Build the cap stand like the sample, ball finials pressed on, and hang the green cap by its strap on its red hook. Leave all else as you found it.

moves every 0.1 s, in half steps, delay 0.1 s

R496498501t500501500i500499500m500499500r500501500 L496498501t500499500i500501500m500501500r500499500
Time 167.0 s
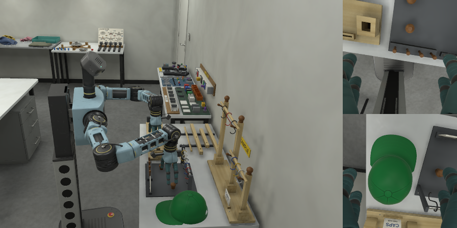C524 R507709541500600500475500597112t519434631i519566631m481566631r481434631e440665505 L486708632500600500525500403112t519566631i519434631m481434631r481566631e453670699

R493498509t500512500i500488500m500488500r500512500 L493500492t500488500i500512500m500512500r500488500
R486498522 L487500479e504478488
R479498532t500511500i500489500m500489500r500511500 L483500468t500489500i500511500m500511500r500489500
R475498538t500510499i500490499m500490499r500510499 L481498464t500489500i500511500m500511500r500489500
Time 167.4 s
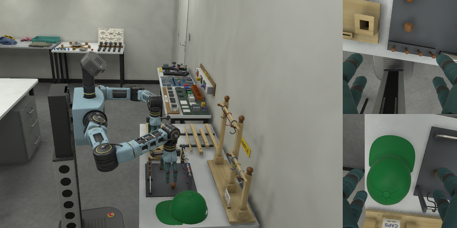C524 R506709543500600500475500597095t519445631i519556632m481556632r481444632e440665505 L485708630500600500525500403095t519555631i519444631m481444631r481556631e453669698

R479498532t500511500i500490500m500490500r500510500 L483498470t500489500i500511500m500511500r500489500
Rt500511500i500489500m500489500r500511500 L490498482t500489500i500511500m500511500r500489500
Rt500512500i500489500m500489500r500511500 Lt500489500i500511500m500511500r500489500
Rt500512500i500489500m500489500r500511500 Lt500489500i500511500m500511500r500489500
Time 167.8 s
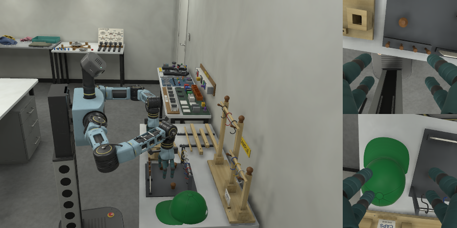C524 R503709548500600500475500597071t519457631i519545631m481545631r481455631e441666505 L483708625500600500525500403071t519543631i519455631m481455631r481545631e454666695

Rt500512500i500489500m500489500r500511500 Lt500489500i500511500m500511500r500489500
Rt500512500i500489500m500489500r500511500 Lt500488500i500511500m500511500r500489500
Rt500512500i500488500m500488500r500512500 Lt500488500i500512500m500512500r500488500
Rt500505500i500488500m500488500r500512500 Lt500488500i500512500m500512500r500488500
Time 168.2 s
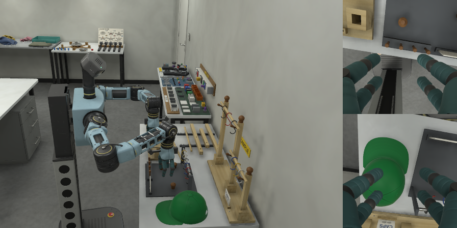C524 R503709548500600500475500597044t519472631i519532632m481532632r481468632e441666505 L483708625500600500525500403045t519529632i519468632m481468632r481532632e454666694

R496496501t500505500i500494500m500494500r500506500 L495498504t500494499i500512499m500512499r500488499
R494496502i500494500m500494500r500506500 Lt500496499i500506499m500506499r500494499
Rt500505499i500495499m500495499r500505499
Rt500508498i500489497m500489497r500510497 Lt500495499i500505498m500505498r500495498
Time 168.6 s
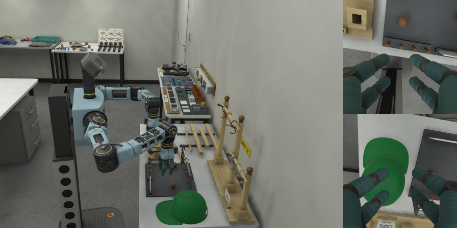C524 R503709548500600500475500597029t519478631i519523632m481523632r481477632e441666505 L483708625500600500525500403025t519520631i519479631m481479631r481521631e454666695

Rt500500499i500499500m500499500r500501500 Lt500501500i500501500m500501500r500499500
Rt500498500 Lt500498500i500505499m500505499r500495499
Rt500496501r500497501 Lt500502501i500498501m500498501r500502501
R499496503e503492501 L496498501t500497499i500503499m500503499r500497499e499496498
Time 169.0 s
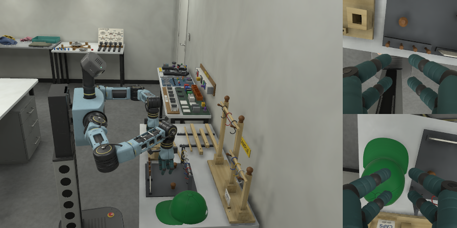C524 R503709548500600500475500597024t519480630i519520631m481520631r481480631e440666505 L483708625500600500525500403020t519518631i519482630m481482630r481518630e454666695

R499486503e503482501 L496486501t500501501i500499501m500499501r500501501e499486498
R497470503e502466499 L496470501e499470498
R496454501e500454500 L496454501e499456498
R496446501e500448500 L496448501e499448498
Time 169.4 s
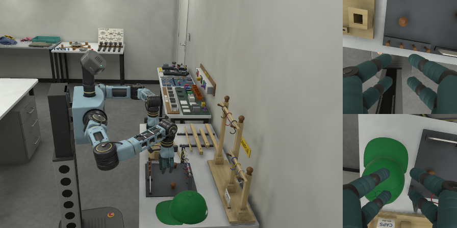C524 R503707548500600500475500597026t519479631i519521631m481521631r481479631e440663505 L483706625500600500525500403021t519519631i519481631m481481631r481519631e454664695

R496452501e503454501 L498452501e499452498
R498468501e503470501 L499468503
hold
R498494501
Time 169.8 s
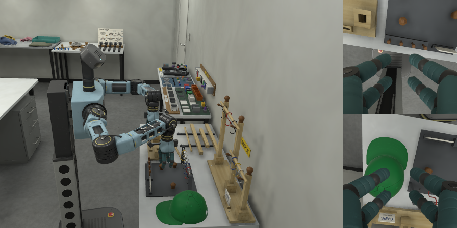C524 R503699548500600500475500597026t519479631i519521631m481521631r481479631e440655505 L483698625500600500525500403022t519519632i519481631m481481631r481519631e454657695

hold
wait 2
L494502500498500501500
L487510494494502506500
L477522483488506515500e499510503
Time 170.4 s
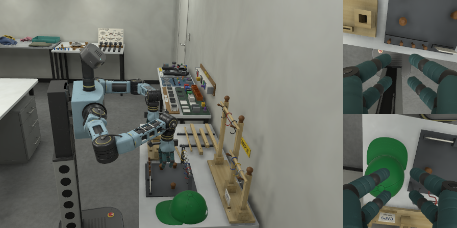C524 R503699548500600500475500597026t519479631i519521631m481521631r481479631e440655505 L483698625500600500525500403022t519519632i519481631m481481631r481519631e454656695

L462536471479510524500e499516503
L447546457467512534500e497520510
L432552443456512543500e496530512
L419554431446508552500e494538513
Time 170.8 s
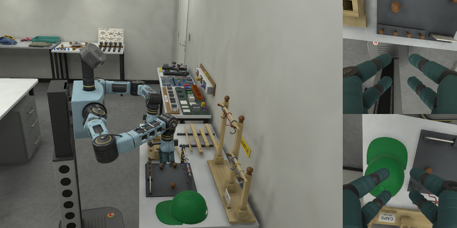C524 R503699548500600500475500597026t519479631i519521631m481521631r481479631e440654505 L477703621488599490521493402022t519519632i519481631m481481631r481519631e454659696

L413548420435500558500e491542518
L415540413427488565500e488548521
L430528408422470567500e485554524
L457520407422450569500e481560525
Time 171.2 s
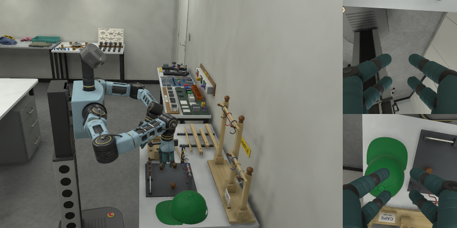C524 R503699548500600500475500597026t519479631i519521631m481521631r481479631e440655505 L463711607458582461525469408022t519519632i519481631m481481631r481519631e453665698

L497512406427422572500e479562524
L541500403443396579500e479560518
L579476403462378593500e482548508
L602452408478372613500e490536495
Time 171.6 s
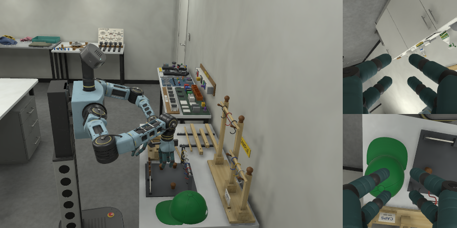C524 R503699548500600500475500597026t519479631i519521631m481521631r481479631e440655505 L460712590456538419569456442022t519519632i519481631m481481631r481519631e450674701

L611438422484372632500
L608444444483376648500
L594466472481380655500
L576496499482384656500e499516477
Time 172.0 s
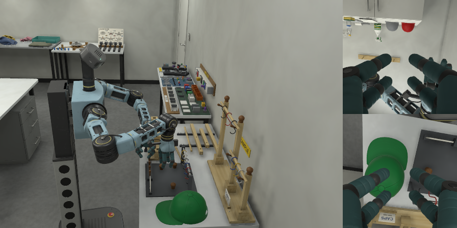C524 R503699548500600500475500597026t519479631i519521631m481521631r481479631e440655505 L478703575507515401598517509022t519519632i519481631m481481631r481519631e449678700

L553522526486386649500e500512477
L535538552491388634500e503504478
L523548579501388618500e506494485
L519558605509386611500e511480483
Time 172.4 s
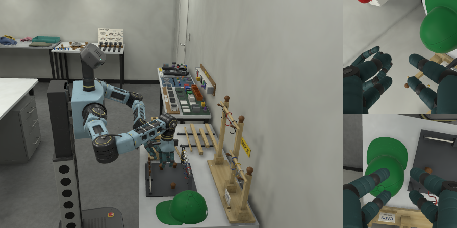C524 R503699548500600500475500597026t519479631i519521631m481521631r481479631e440655505 L491705577548533419531580551022t519519632i519481631m481481631r481519631e449680697

L515566622515384611500e515468482
L500566623519388610500e517460477
L482554612519396604500e517458475
L465536595520406595500e516460471
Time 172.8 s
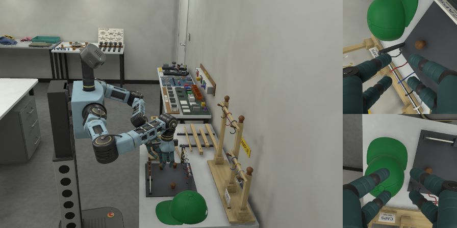C524 R503699548500600500475500597026t519479631i519521631m481521631r481479631e440655505 L494717596555572458446569548022t519519632i519481631m481481631r481519631e451676695

L453516580518418583500e513464476
L446500565518430572500e511468477
L445490551518442559500e509472478
L452484538517452549500e507478478
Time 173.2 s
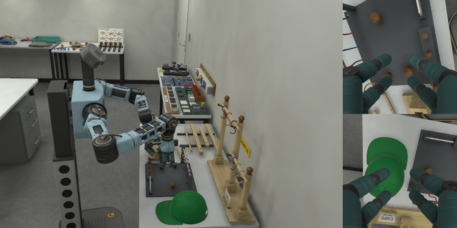C524 R503699548500600500475500597026t519479631i519521631m481521631r481479631e440655505 L488722611525596487405527516022t519519632i519481631m481481631r481519631e453670692

L459482529513464538500e507478483
L470484519509476526500
L481488513506486517500
hold
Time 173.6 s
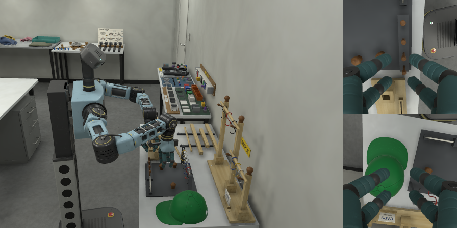C524 R503699548500600500475500597026t519479631i519521631m481521631r481479631e440655505 L480720616504600498400504494022t519519632i519481631m481481631r481519631e454667690

hold
hold
hold
B499498498
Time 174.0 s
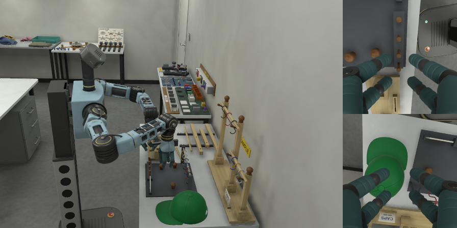C524 R503699548500600500475500597026t519479631i519521631m481521631r481479631e440655505 L479719617500600500400500492022t519519632i519481631m481481631r481519631e454667689

B497489493
B494476486
B491464478
L498500488 B488456472
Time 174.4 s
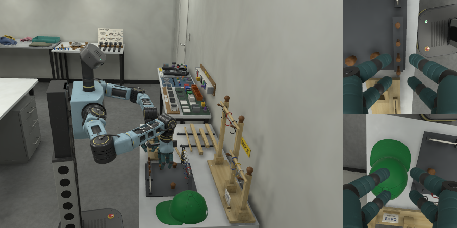C524 R501698542500600499477500597026t519479631i519521631m481521631r481479631e438655499 L479719612500600499400499494022t519519632i519481631m481481631r481519631e455667683

B487451469
B487450469
B488453471
B489459475
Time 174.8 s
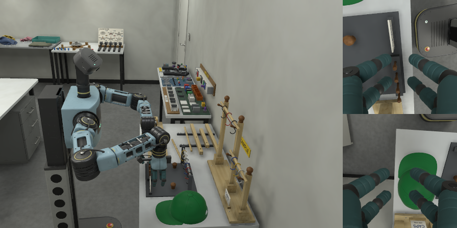C524 R493699509500600501486499599026t519479631i519521631m481521631r481479631e426655474 L477719580500600500400500502022t519519632i519481631m481481631r481519631e460667656

B492469481
B495482488
hold
hold
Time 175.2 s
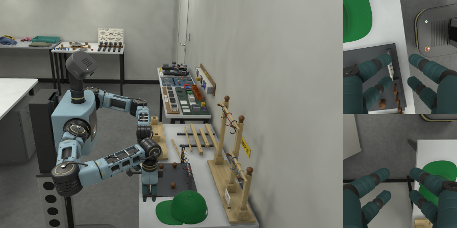C524 R486699488500600501492499600026t519479631i519521631m481521631r481479631e418655457 L474719560500600500400500508022t519519632i519481631m481481631r481519631e461667637

hold
hold
hold
hold
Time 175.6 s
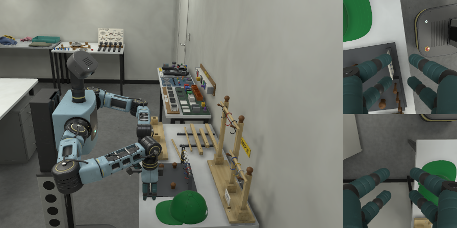C524 R486698491500600500492500600026t519479631i519521631m481521631r481479631e417655457 L475719562499600500400499508022t519519632i519481631m481481631r481519631e461667637

hold
hold
L504512518500496500500
L512528530500492500500
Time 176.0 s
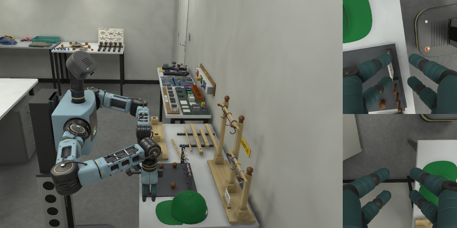C524 R486699489500600500492500600026t519479631i519521631m481521631r481479631e417655457 L474719561500600500400500508022t519519632i519481631m481481631r481519631e461667637

L522552552500486500500
L530570568500482500500
L535582577499478498500
L534586575499478498500
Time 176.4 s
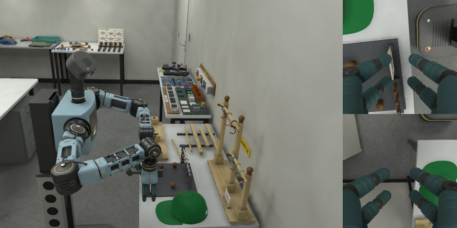C524 R486699489500600500492500600026t519479631i519521631m481521631r481479631e417655457 L478726568499600500400499502022t519519632i519481631m481481631r481519631e461670643

L524578557
L512564536500490500500
L503540516500496500500
L500520506
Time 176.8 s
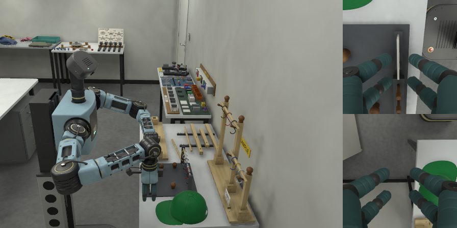C524 R486699490500600500492500600026t519479631i519521631m481521631r481479631e417655457 L482738577500600500400500493022t519519632i519481631m481481631r481519631e459676650

hold
hold
hold
L498512501
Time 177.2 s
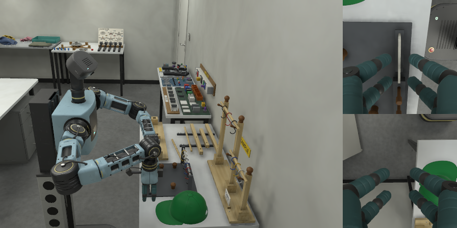C524 R486699489500600500492500600026t519479631i519521631m481521631r481479631e417655457 L483742578500600500400500491022t519519632i519481631m481481631r481519631e458677651

L499528498501500497500
L499540498e499508485
L500540500e498510488
L498528501500500500500
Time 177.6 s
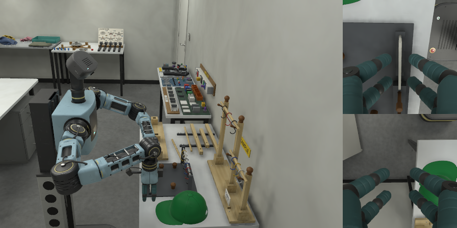C524 R486699489500600500492500600026t519479631i519521631m481521631r481479631e417655457 L483747578500600501400501491022t519519632i519481631m481481631r481519631e458678649

hold
hold
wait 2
Lt500494500i500505500m500505500r500495500
hold
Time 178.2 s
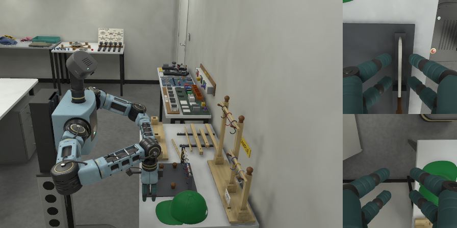C524 R486699489500600500492500600026t519479631i519521631m481521631r481479631e417655457 L483750578500600501400500491022t519519632i519481631m481481631r481519631e458679649

Lt500494499i500505500m500505500r500495500
Lt500493499i500505500m500505500r500495500
Li500505500m500505500r500495500
Lt500495500i500505500m500505500r500495500
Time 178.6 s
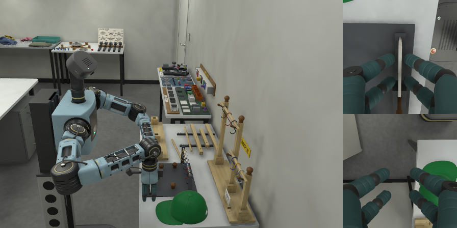C524 R486699489500600500492500600026t519479631i519521631m481521631r481479631e417655457 L483750578500600501400500491010t519512631i519486631m481486631r481514631e458679649

Lt500496500i500505500m500505500r500495500
Lt500496500i500505500m500505500r500495500
Lt500501500i500501500m500501500r500495500
Lt500496498i500506497m500506497r500495497
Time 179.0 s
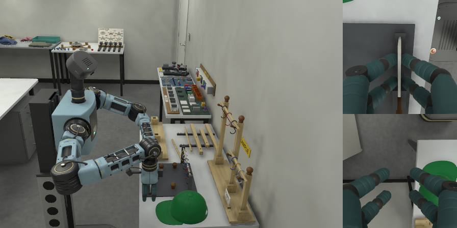C524 R486699489500600500492500600026t519479631i519521631m481521631r481479631e417655457 L483749578500600500400500491001t519508631i519490632m481491632r481509631e458679649

Lt500491495i500515492m500514492r500487493
Lt500485493i500522488m500522488r500480489
L496490501t500485492i500522488m500522488r500479488
L496470501t500486493m500521489
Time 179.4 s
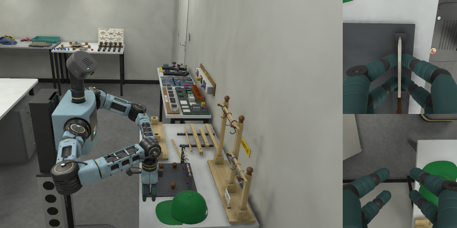C524 R486699489500600500492500600026t519479631i519521631m481521631r481479631e417655457 L483750578500600501400500491000t519507630i519492631m481492631r481507631e458679649

L483448506501502502500
L458432514503504508500
L440422533506506511500
L436418560508506512500
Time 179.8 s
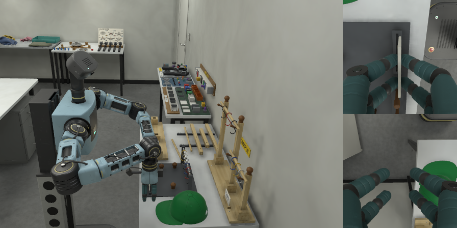C524 R486699489500600500492500600026t519479631i519521631m481521631r481479631e417655457 L481743579499600501400499492000t519506630i519492631m481492631r481507630e458677651

L446420588508506512500
L463428612507504508500e481464593
L476442627506502506500e469462608
L487456635
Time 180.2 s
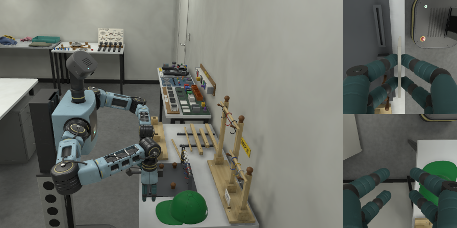C524 R486699489500600500492500600026t519479631i519521631m481521631r481479631e417655457 L473731588494600504400495495000t519506630i519492631m481492631r481507630e457672663

L494468642505500502500
L501478644504498501500
L503490645
L505498644504498499500
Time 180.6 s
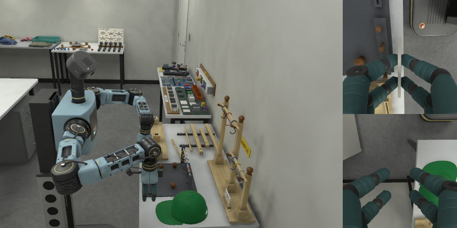C524 R486699489500600500492500600026t519479631i519521631m481521631r481479631e417655457 L471724613493600506400493495000t519506630i519492631m481492631r481507630e449667682

L508508645503498497500
L510516645503496497500e410484576
L511524642503496497500e412484564
L511528642502496495500e415484553
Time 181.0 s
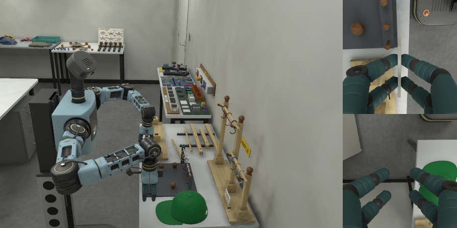C524 R486699489500600500492500600026t519479631i519521631m481521631r481479631e417655457 L473725636494600507400495494000t519506630i519492631m481492631r481507630e434665697

L510532640502496495500
L512534640502496495500
L512536638502496495500
L511536636502498495500
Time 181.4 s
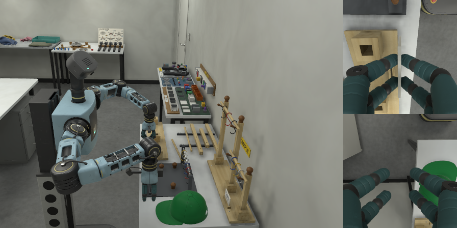C524 R486699490500600500492500600026t519479631i519521631m481521631r481479631e417655457 L475730660496600508400497492000t519506630i519492631m481492631r481507630e420663705

L507540614502498495500
L507546580
L502544544
L500528519
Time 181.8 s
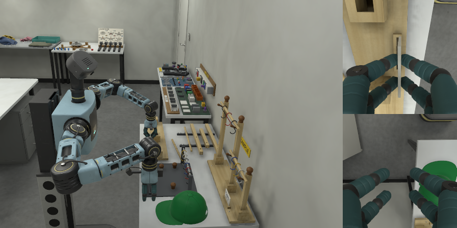C524 R486699490500600500492500600026t519479631i519521631m481521631r481479631e417655457 L477737679499600508400500490000t519506630i519492631m481492631r481507630e412662708

hold
hold
hold
hold
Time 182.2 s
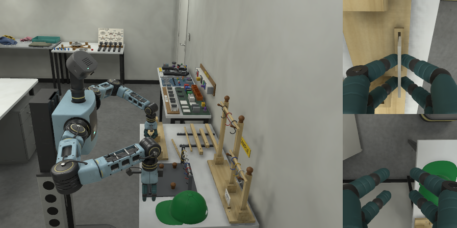C524 R486699490500600500492500600026t519479631i519521631m481521631r481479631e417655457 L478740681499600509400500490000t519506630i519492631m481492631r481507630e412663708

hold
hold
L499498498
hold
hold
L499500498
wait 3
L499502498499500498500
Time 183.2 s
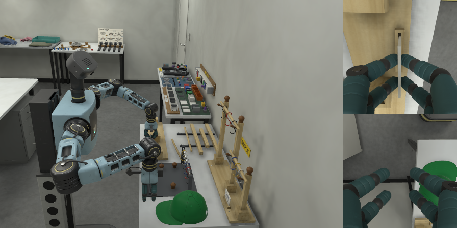C524 R486699490500600500492500600026t519479631i519521631m481521631r481479631e417655457 L478740681499600509400500490000t519506630i519492631m481492631r481507630e412663708

L499504498
L499506498
L497506499
L497508499
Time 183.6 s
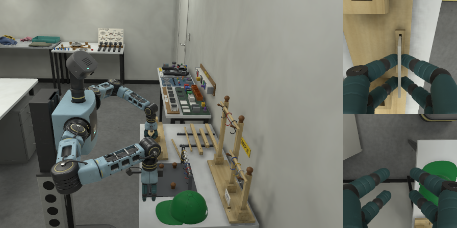C524 R486699490500600500492500600026t519479631i519521631m481521631r481479631e417655457 L478741681500600509400501490000t519506630i519492631m481492631r481507630e412663708

L497508499
L499508496497500499500
L499506496496500499500
L498506501491500499500
